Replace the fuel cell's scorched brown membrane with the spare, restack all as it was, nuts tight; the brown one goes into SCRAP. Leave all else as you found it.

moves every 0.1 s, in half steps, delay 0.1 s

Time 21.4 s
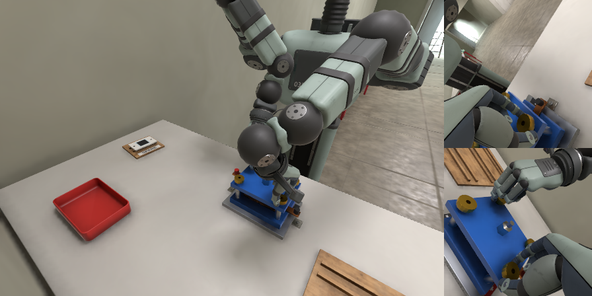C533 R528592371500600500455500411013t513522605i513557606m505537563r492534556e507488409 L539591338500600500424500435013t513479605i512443606m505463562r491466555e573510357

R502500502502474500500t501511496i502487496m500500498r500500499 L502500502500476500500t501488497i502515496m500500498r500500498
R502500502502446500500t502520493i504478492m500500497r500500497 L502500502500448500500t502479493i504524491m500500497
R502498502500430500500t502525490i504474489 L500500502500430500500t502475491i504526489r500500498
R500498502500426500500i503475490m500500497e382556587 L500498502500426500500t504476491m500500497r500500498
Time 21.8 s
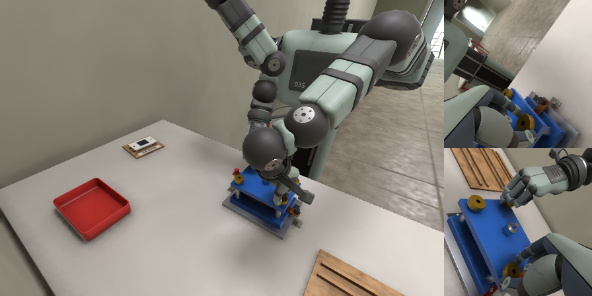C533 R528592371500600501473501404009t514524604i514556605m505537561r492534554e498490414 L539591338500600500437500422011t512477605i514445606m505463561r491466554e577510353

R500496502500424500500t501523491m500500497r500500498 L502498502500424500500t505475490i501526488r500500498
R500496500498424500500r500500498 L502500502500426500500t507475490m500500497r500500498
R500496500498424498500t503523491m500500497r500500498 L502500502500426500500r500500498
R500496498498426498500 L502498502500428500500
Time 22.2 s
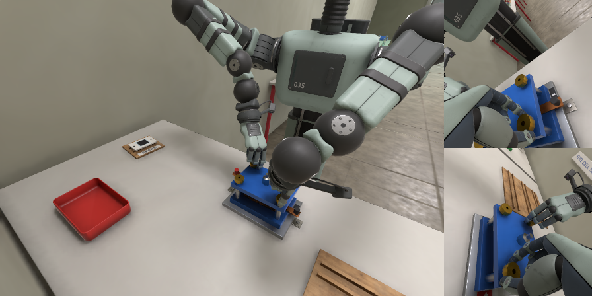C533 R528592371499600501526501404008t513524604i518554605m505537558r492534552e479500431 L539591338500600500488500401010t510477604i515446606m505463558r491466552e588507345

R500496498498448500500t504524491m500500497r500500498 L502498502500452500500t507475491i502526489m500500498r500500498
L504500502500480500500
R502496498500494500500 Lt508474490i503525489m500500498r500499498
Rm500501498r500501498
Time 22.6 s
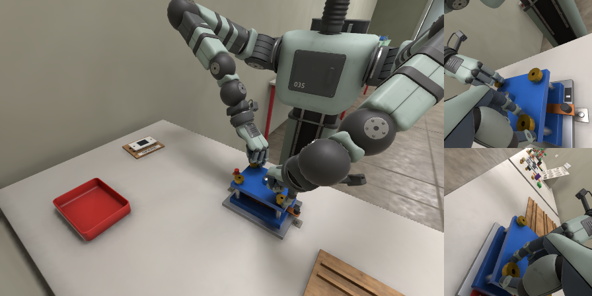C533 R528592371500600500559500419008t514524604i518554605m505537554r492534549e475504435 L539591338500600500523500403010t512478604i514447606m505463555r491466550e596505341

L502500502
R502496500t503521492i499478490 Lt504477492i504521492m500499499r500499499
Rt501509498i499492498m500500501r500500501 Lt500490498i501509498r500500499
R500498498t500499500i501500500m500499501r500499501 L504502502t499500500i499500500m500500501r500500501
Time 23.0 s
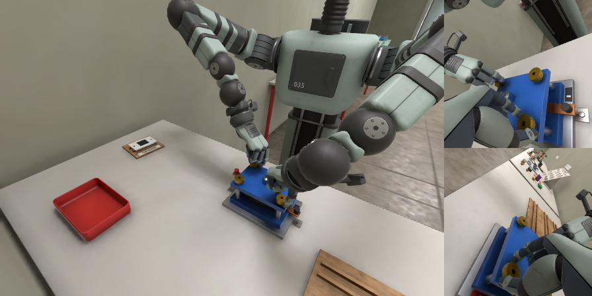C533 R528592371500600500560500420009t514524604i516554605m505538553r492535548e475504435 L538591338500600500523500403011t515478605i513447605m505463554r491465548e596504341

Ri503500500 Lt499501500i499500500m500501501r500501501
R502496500i501500500 L504500502i500500499
R502496502t499500500i501500500 L502496500t500500499i500499500
R502498504t499499500i502502500 L500494498t500501500i500498500
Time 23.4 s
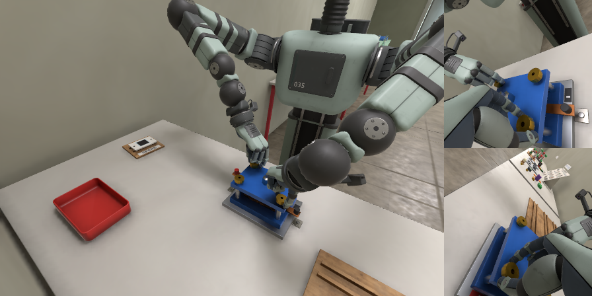C533 R528592371500600500560500420012t515521605i517556606m505537554r492534549e475504435 L539591338500600500523500403014t514480605i513445606m505463554r491465549e596505341

R495498514t498495499i501506500m500500502r500500502 L503494488t500505500i500494500m500500501r500500501
R487498523t498494500i498507500m500500505r500500504 L507496476i500492499m500500504r500501504
R491498530t498496500i496506500m500500505r500500505 L499498470t499503500m500500505r500501505
R498500534t499499500i496501499m500500505r500500504 L489498471t499500500m500500505r500501505
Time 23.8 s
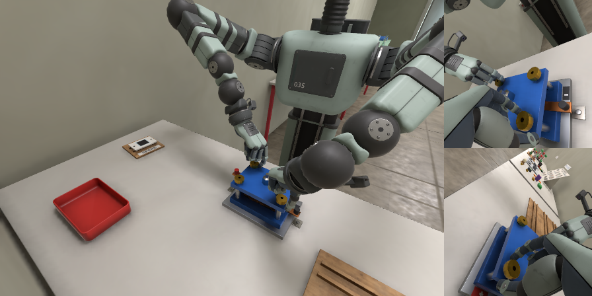C533 R527591373500600500560500420020t514517604i518564606m505537556r492534550e474504438 L539590336500600500523500403022t514484605i512435606m505464556r491466550e597505340

R492502540i497496499m500500504r500500503 L494500462i501506499m500500504r500500503
R476500543i496492499 L506500452i501510499
R459500522i496490499m500500502e484514545 L530500463i502514500
R452498492i497492499e491514524 L553498488i503512500m500500501
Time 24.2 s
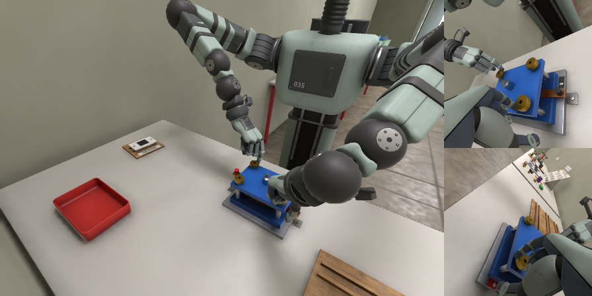C533 R525591381500600500560500420024t513516604i514569605m505537561r492534555e472504446 L538590328500600500523500403025t513484605i511429605m505464561r491466555e595510339

R472498465i500498500e503504484 L551498520i501505500
R496498448e512498453 L532498548i500500501
R522498457i501500501e514496447 L504498548i499498501
R537498480 L478498533
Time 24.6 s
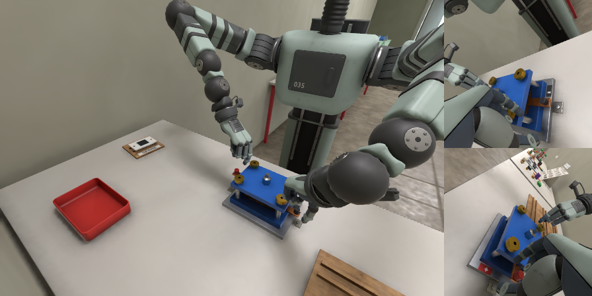C533 R518591375500600500560500420020t513516604i512563605m505536562r492534555e472505445 L546590331500600500523500403019t513484605i513440605m505464562r491466555e601504339

R538500504 L465498514
R531500519 L466500498
R525500531 L469498487
R516500535502500500500i502494499 L473498477498498502500
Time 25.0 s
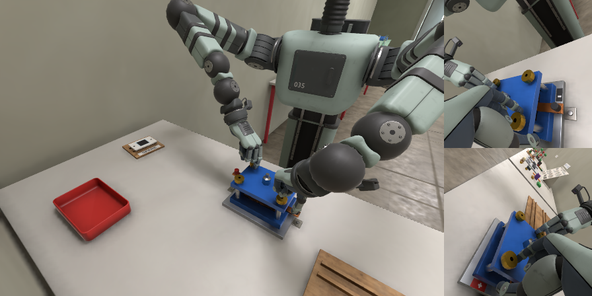C533 R525591373500600499559500419023t513516604i511568606m505536562r492534555e474504440 L541590335501600501522501403022t513483605i514433606m505464562r491466555e597505340

R496502542i503489499 L488498463i499510499
R476502545i502485499 L506498450i500513499
R457500524i500484499 L532500461i502515499
R450498494 L553500488i502511499
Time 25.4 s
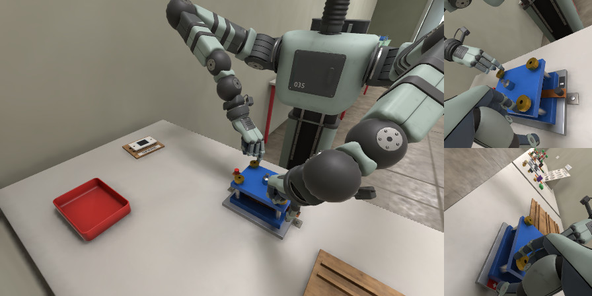C533 R525591381500600500560500420021t513516604i514565605m505536562r492534555e472504445 L538590328500600500523500403023t513484605i511433605m505464562r491466555e595510339

R470498465i499501500 L549498520i501500500
R496498448i499504500 L532496546i500496501
R520498459i499504501 L504498548
R535498482 L478500533
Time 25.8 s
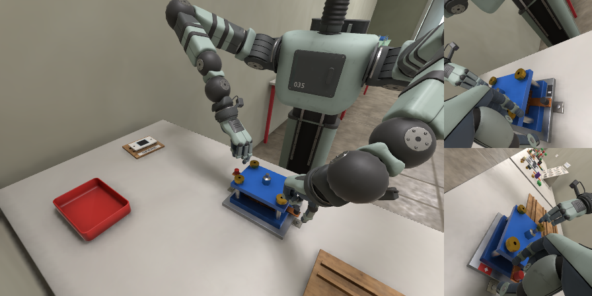C533 R518591375500600500559500420019t513516604i513559605m505536562r492534555e472505444 L546590331500600500523500403019t513484605i513440605m506464562r491466555e601504339

R538500504i500501500e505504478 L465498514i500499500
R533500520 L466498498
R527500529 L469498487
R516500535 L475498477i498505499
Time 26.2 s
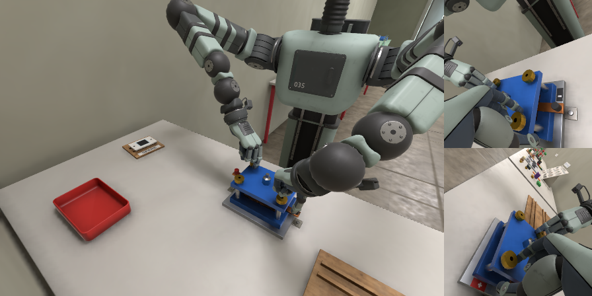C533 R524591373500600500559500419023t513517604i511567605m505536562r492534555e474504439 L541590335501600501523500403023t513483605i514433606m506464562r491466555e597505340

R496500542i503489500 L490498463i499510499
R476502547i502486500 L506498450i500513499
R457502526i501483499 L532500461i502516499
R450498494i499490499 L553500488
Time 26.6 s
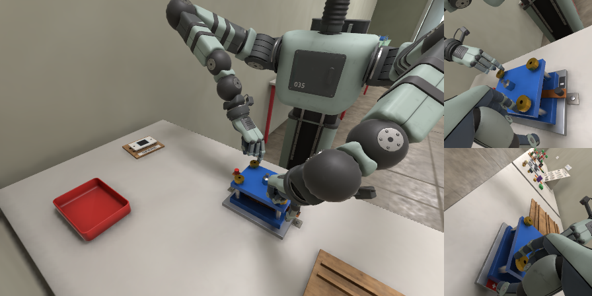C533 R525591381500600500560500420022t513516604i514566606m505536562r492534555e472505446 L538590328500600500523500403023t513484605i511433605m506464562r491466555e595510339

R470498465i499501500 L549498520i501500500
R496498448i499504500 L534496546i500496501
R520498459i499505500 L504498546
R535498482 L478500533
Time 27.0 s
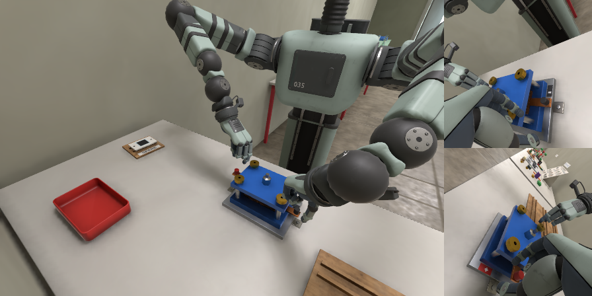C533 R518591375500600500559500420019t513517604i513559605m505536562r492534555e472505445 L546590331500600500523500403019t513484605i513440605m506464562r491466555e600503339

R538498504 L465500514
R531500519 L466498498
R527500529 L469496487
R518500535i502494500 L475496477i498505499
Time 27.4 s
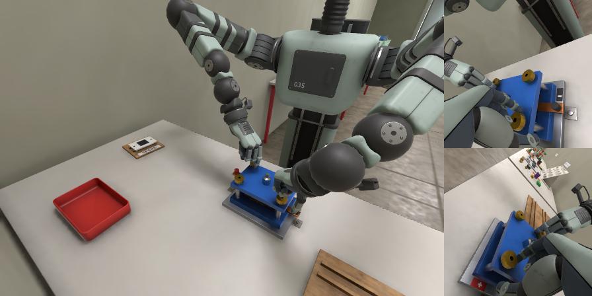C533 R524591373500600500559500419023t513517604i511568605m505536562r492534555e474504439 L541590335501600501523500403022t513483605i514433606m506464562r491466555e597505341

R496502542i503489500 L490498463i499510499
R476502547i503486500e479516555 L506498450i500513499
R457500526i501483499e482518549 L532498461i502516499
R450498492i499490499 L553500488i502512499
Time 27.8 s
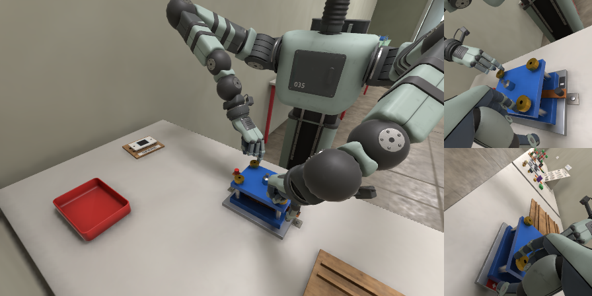C533 R525591381500600500560500420022t513516604i514566606m505536562r492534555e472505446 L538590328500600500523500403023t513484605i511432605m506464562r491466555e595510339

R470498463i499500500 L549498520i501501500
R496500448i499504500 L532498546i500497501
R520498459i499505500 L504498546i500496501
R535498482i499503500 L478498533
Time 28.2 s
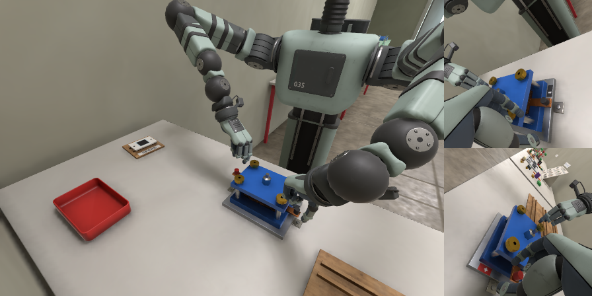C533 R518591375500600500559500420018t513517604i513559605m505537562r492534555e472505445 L546590331500600500523500403019t513484605i513441605m506464562r491466555e600503340

R538498506 L465498514
R533500520 L466500498
R527500529 L469498487
R516502535i502494500 L475498477i498505499
